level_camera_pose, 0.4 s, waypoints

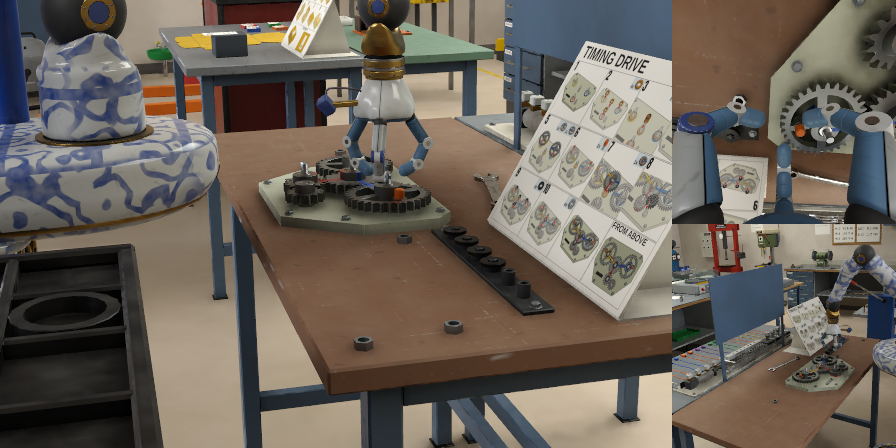R 62 373 1515, -1 100 1, 19 0 98, 45, tips 0 -31 132, 26 15 133, -26 15 132. Base. Camera 452, -1 28 96, 100 3 0
R515593629499600501519500598045t500500500i500500500m500500500 B500500500

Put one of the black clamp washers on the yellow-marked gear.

R540603610500600500538500592045
